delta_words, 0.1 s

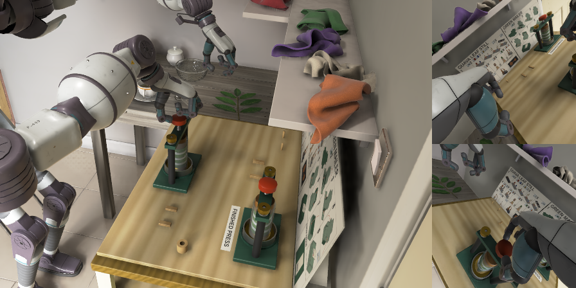R -77 628 983, -1 100 1, 97 0 22, 21, tips 17 31 135, 31 89 136, 8 56 87. L 45 609 1279, 1 100 -1, -84 1 54, 21, tips 25 -29 133, 25 -87 135, 9 -55 92. Base. Camera 841, 3 58 81, 100 -6 0

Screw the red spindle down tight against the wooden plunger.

R right 1 down 1 away 1 tipaway 0 close 13t509506496i496490496m500500500 L right 1 down 1t500500500i501499500m500500500 B500500500
